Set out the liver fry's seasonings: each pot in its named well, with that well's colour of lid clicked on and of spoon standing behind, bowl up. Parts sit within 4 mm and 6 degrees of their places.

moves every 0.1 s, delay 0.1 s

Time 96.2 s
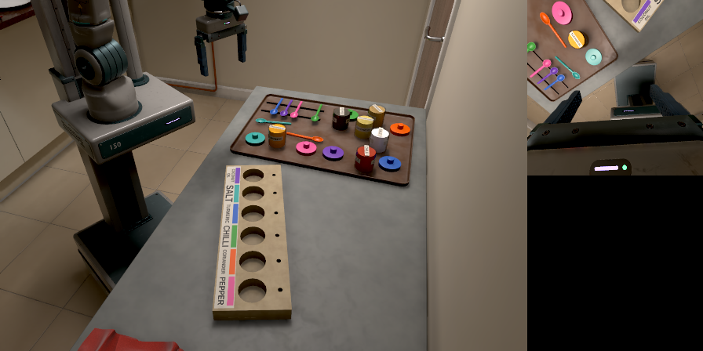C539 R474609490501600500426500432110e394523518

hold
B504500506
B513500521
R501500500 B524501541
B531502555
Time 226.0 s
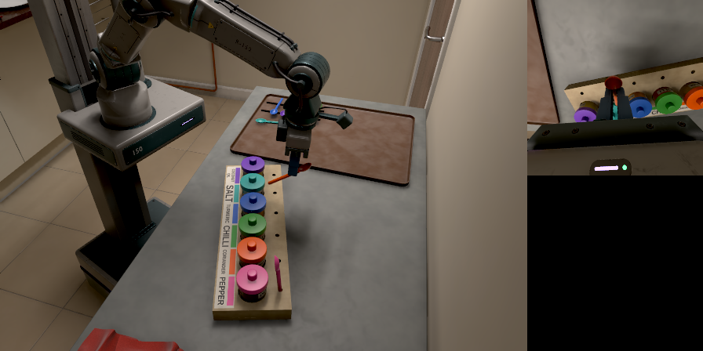C539 R513640418506600500489500401006e435554456

R490489448497495460500
R490490446498495460500
R490491443499495460500
R489494440499496464500
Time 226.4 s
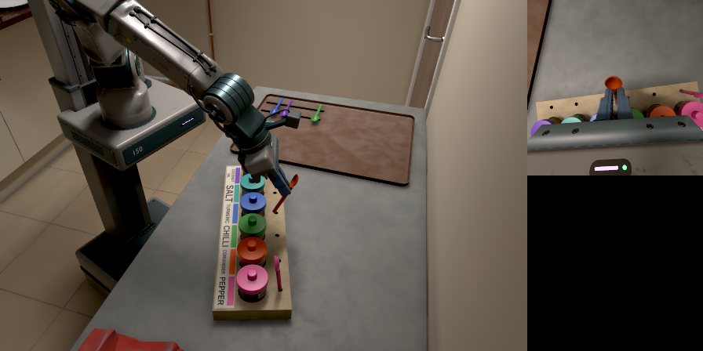C539 R509636399551586498496500400006e413553447

R489498442500497469500
R492505458500498479500
R495511476501499489500
R500508492500500496500
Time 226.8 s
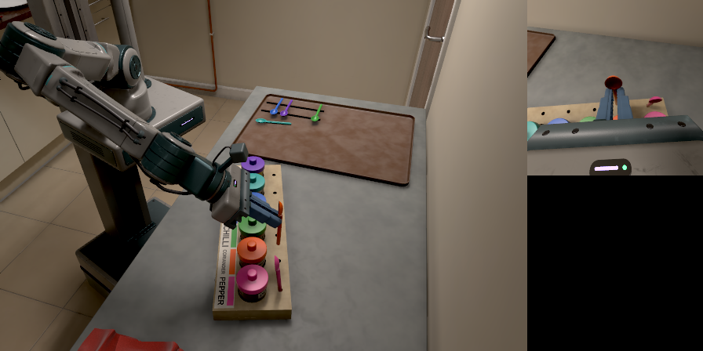C539 R504637379579561500501500400006e389577428

R501504498
hold
hold
R499508500
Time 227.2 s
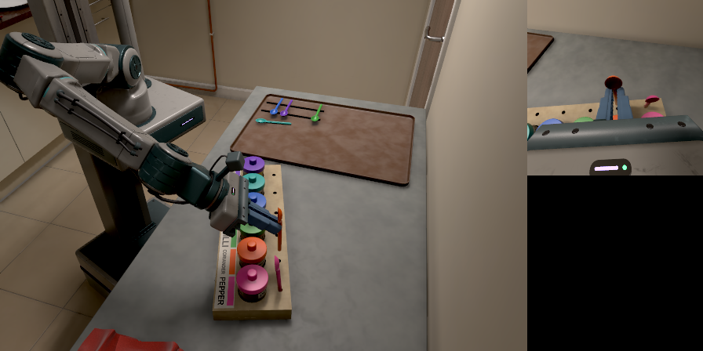C539 R504638378580560500500499400006e389579428

R499515500
R499519500
R500518500
R500518501
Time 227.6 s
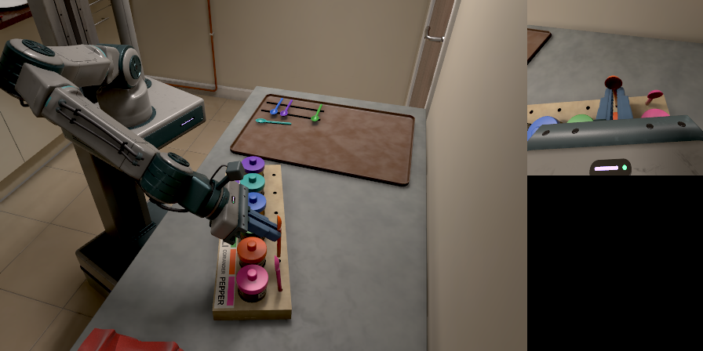C539 R504644378580560500500499400006e389582426

R500518501
R499516500
R499512500
R499509500
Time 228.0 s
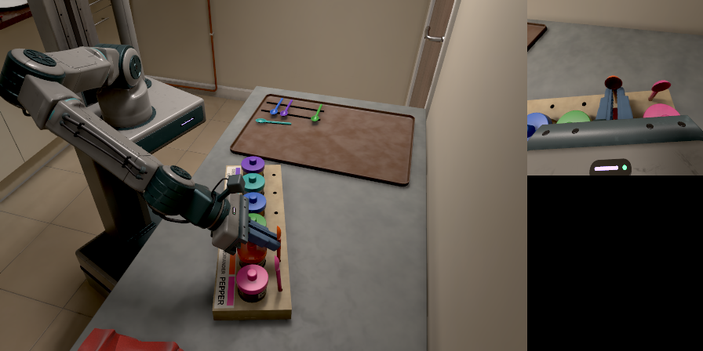C539 R504650378580560500500499400006e389585425

R500505500
R500502500
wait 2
R500500500
R500499500500500500514
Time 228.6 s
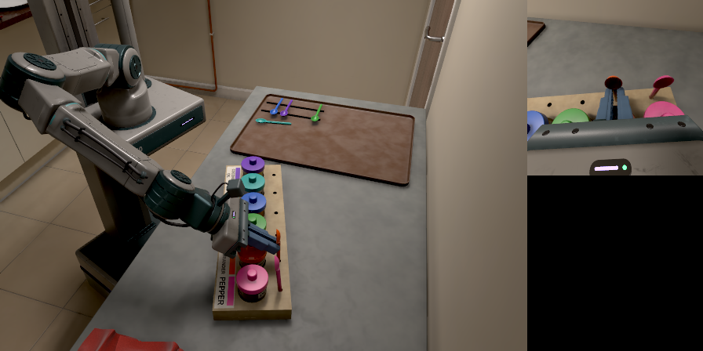C539 R504652378580560500500499400006e388587424

hold
hold
hold
R499499500
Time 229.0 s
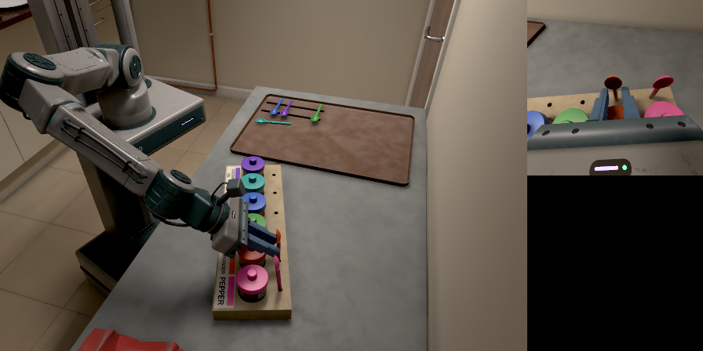C539 R504652378580560500500499400020e388587425

R494494500
R487488503500500501500
R482482514500503503500
R483480529501507506500
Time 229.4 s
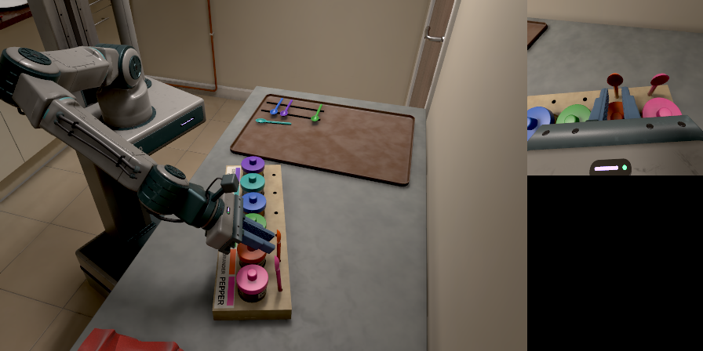C539 R499648380579562499499499400020e385581427

R494485547501512511500
R505493559502515515500
R513500561503517516500
R514502556503518516500e568440562
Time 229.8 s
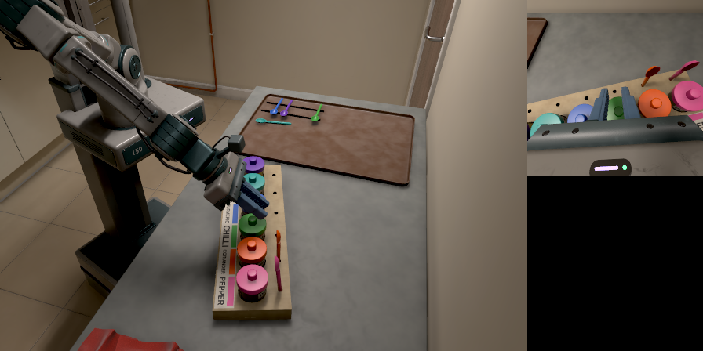C539 R500644402565574487479500402020e397553445

R514503550504518516500e567455562
R515503547506518516500e561469559
R514503545507519516500e553481552
R515503548508521517500e546490544
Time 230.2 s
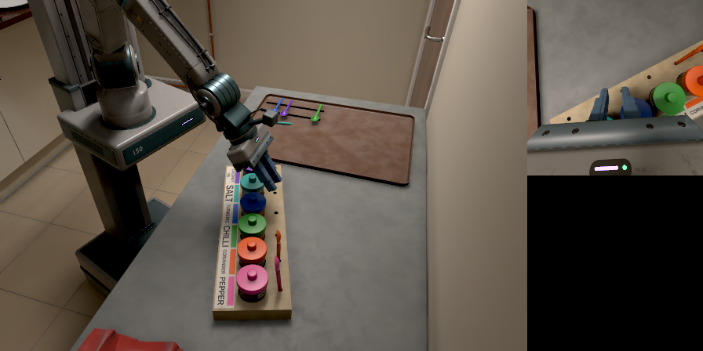C539 R506645421544588479456501410020e422539468

R517503553510523518500e544498537
R519505558513525518500
R521506562516527518500
R521506564519529518500
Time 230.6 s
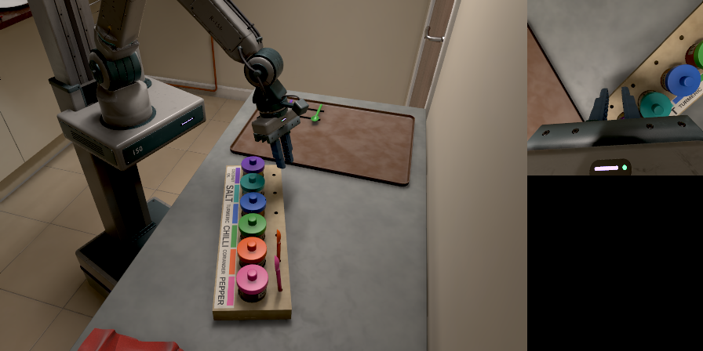C539 R513647444514598486428501431020e439540480

R521506564521529516500
R520506564522528513500
R519506563523528511500
R520505564524528508500
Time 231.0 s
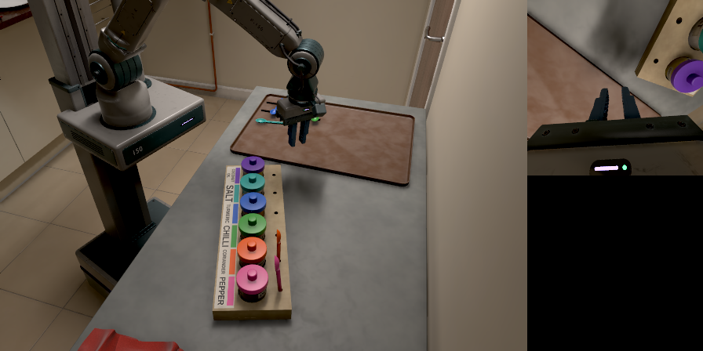C539 R522649470495599515406500465020e452548482

R520505563524527506500
R520505563524525503500
R520505563523524501500e506511491
R521506563521523499500e504508492
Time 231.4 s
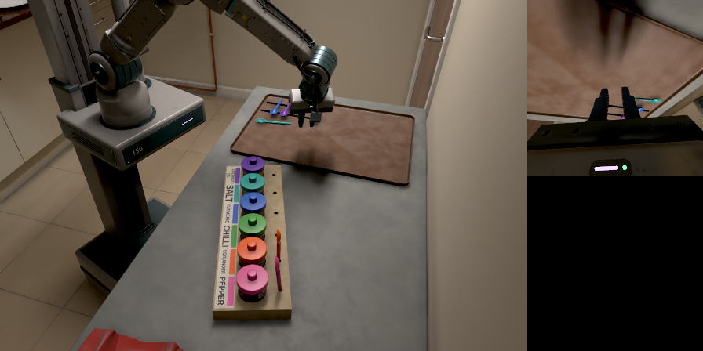C539 R530652496500588547400500501020e457553480

R520506563519522498500e504507494
R520508561516519496500
R519509558514516496500
R515510547510512496500
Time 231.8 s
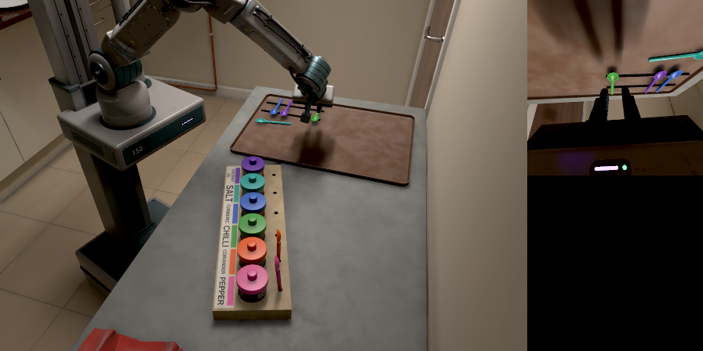C539 R538654518516576563403500525020e458556479

R510510532506507497500
R505507516
R502503506501501499500
hold
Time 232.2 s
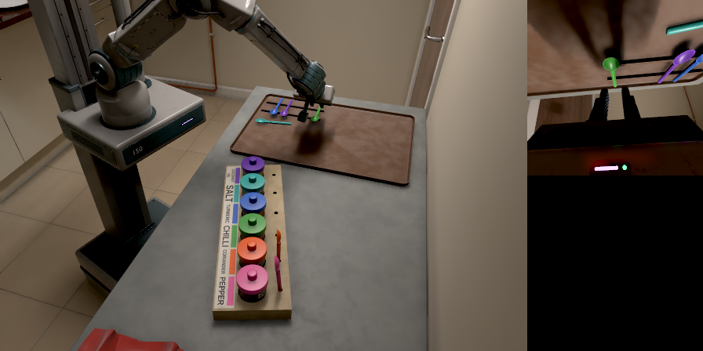C539 R542657530524571567406500533020e462559478

hold
hold
hold
R500507499
R501514499
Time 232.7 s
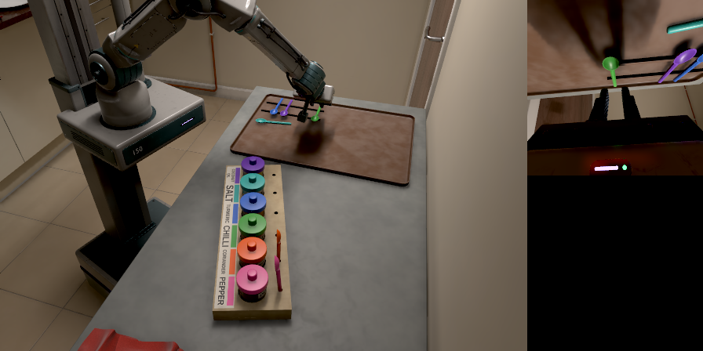C539 R542658530524570567406500533020e462560478

R501518499
R500516500
R499513500
R500509500
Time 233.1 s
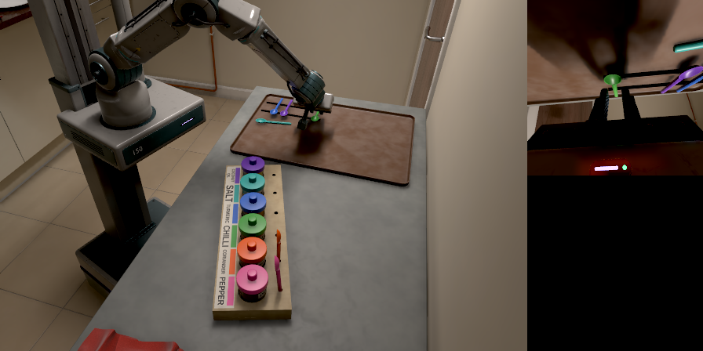C539 R542665529524570567406500533020e465564476

hold
R500502500
hold
R500500500500500500480
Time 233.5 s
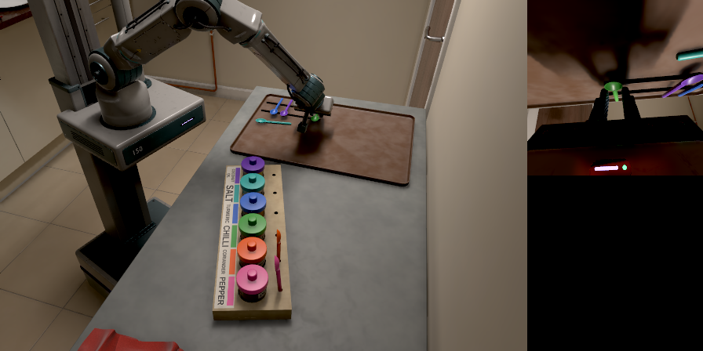C539 R542666529524570567406500533020e465565476

hold
hold
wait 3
R499491498
R498482493498498501500
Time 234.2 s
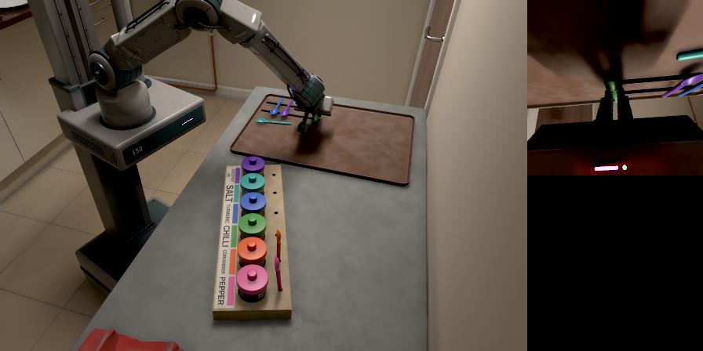C539 R542666529524570567406500533006e465565476

R493474476494493502500
R488473458490487503500
R485476442485482503500
R483481436482477503500
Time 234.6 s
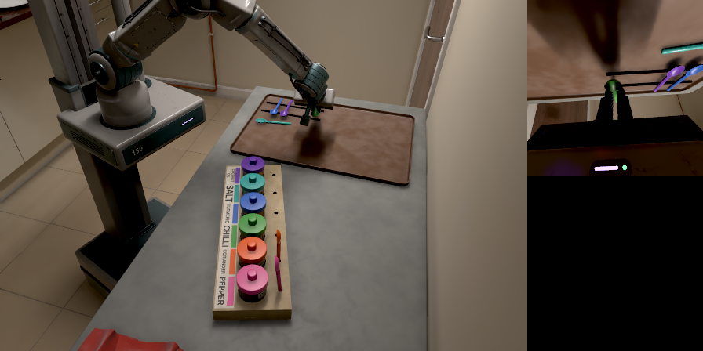C539 R538656518514577562402501522006e460557480

R482485434479474501500
R482488434477472500500
R482490434475470497500
R482490434474469494500
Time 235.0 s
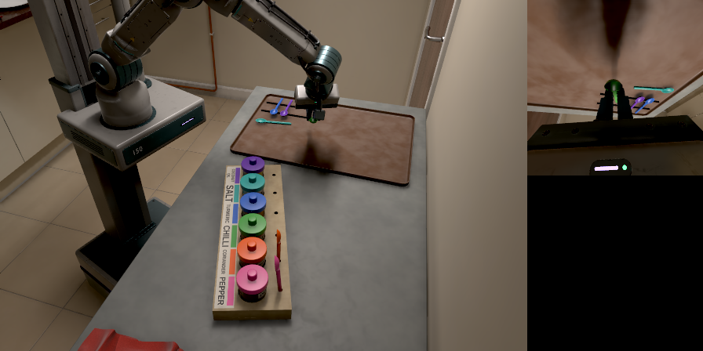C539 R532651495497591542400501491006e458554482

R482490433475468491500
R482490434476468488500e474478501
R482491435477467486500e467476498
R482490436478467483500e462476496
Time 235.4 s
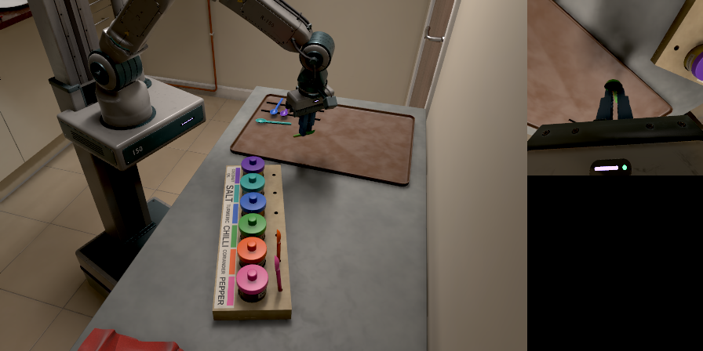C539 R524646465500600503417501444006e448544483

R482490436481468481500
R482490436484469480500
R484491440488472480500e459490476
R485491445491475481500e460497469
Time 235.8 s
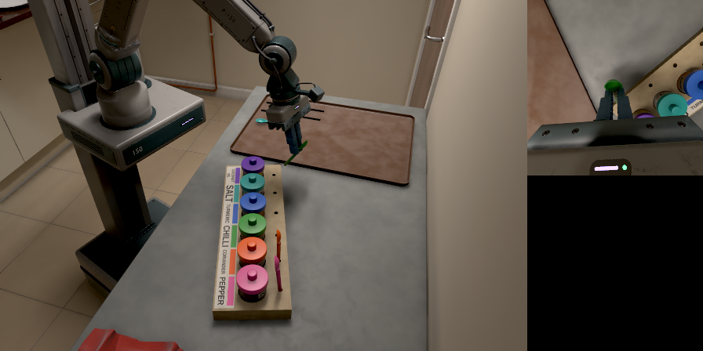C539 R517642439529594483450500413006e431537477

R487492448493477482500e458506459
R486493448495478483500e454516448
R486493446496480484500e449526442
R485493443497481484500e446537438
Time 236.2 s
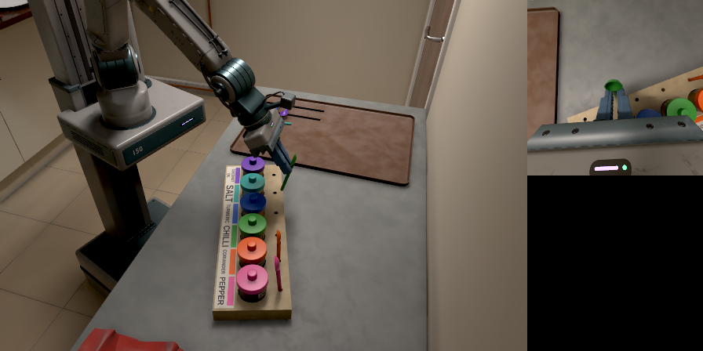C539 R511639418555583489479500402006e413543458

R485494443498483485500
R487498453499488489500
R491502470500494494500
R497503487
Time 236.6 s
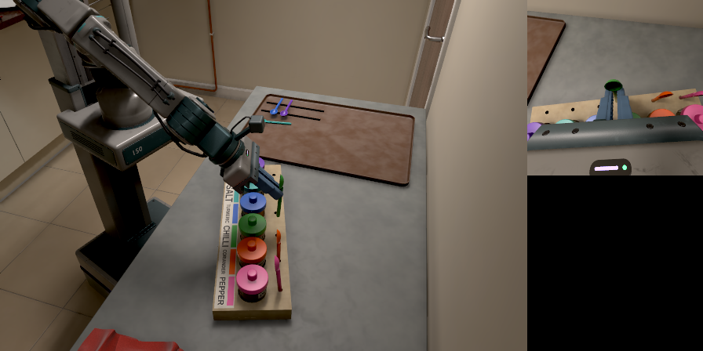C539 R505637397570571499499500400006e397558440

R499502496500499500500
hold
hold
hold
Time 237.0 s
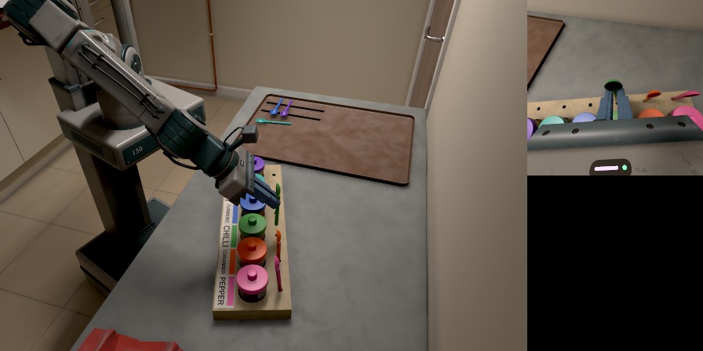C539 R504638395570571500501500400006e397559439

hold
R500507501499500498500
R501514501499500497500
R500519500
R501519500
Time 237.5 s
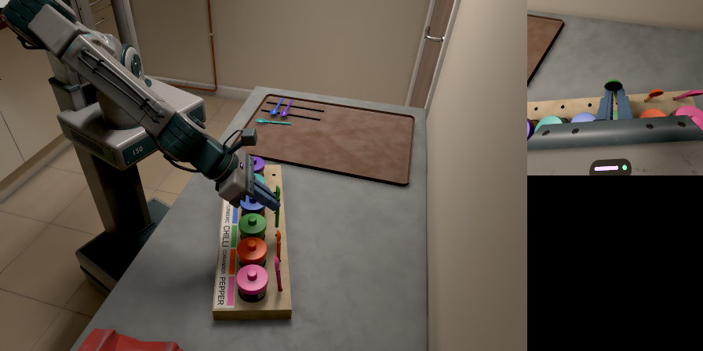C539 R504642395572569500501499400006e396562437

R500519501
R500518501
R499515500
R500513500
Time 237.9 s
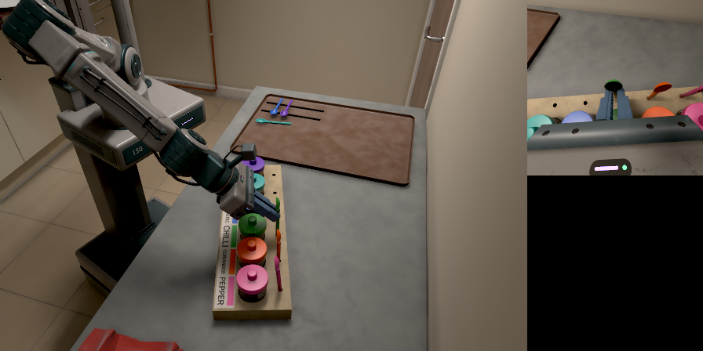C539 R504649396572569500501499400006e396566434

R500509500
R500505501
R499502500
hold
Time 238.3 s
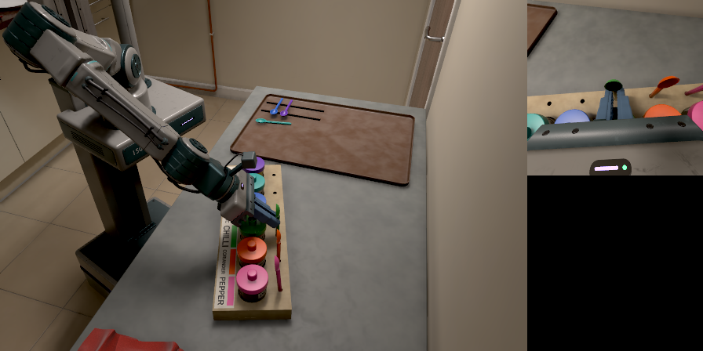C539 R505652396572569500501499400006e396568433

hold
hold
hold
hold
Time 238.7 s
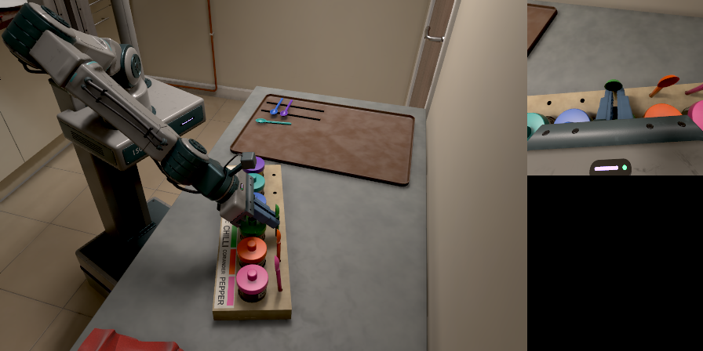C539 R504652396572569500501499400006e396568433

hold
R500500500
R500499500500500500514
hold
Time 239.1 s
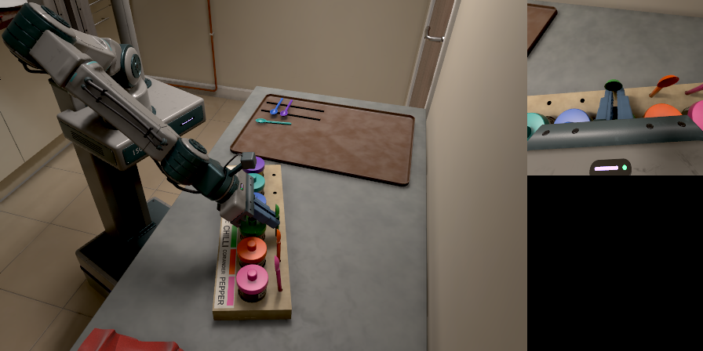C539 R504652396572569500501499400006e396568433

hold
hold
R499499500
R493493500
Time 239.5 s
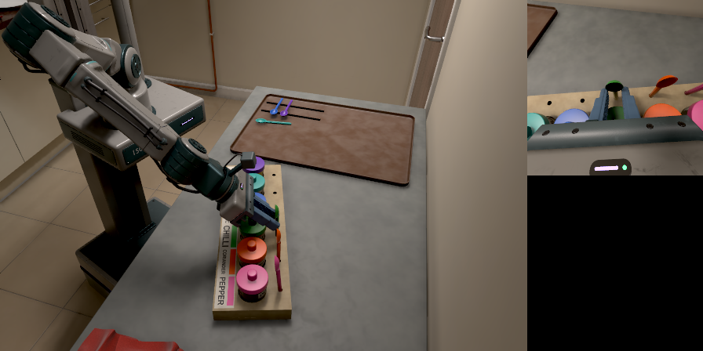C539 R504652395572569500501499400020e395568433

R486486502500501501500
R480480512500503504500
R480479525501506509500
R489486543502510518500e531443551
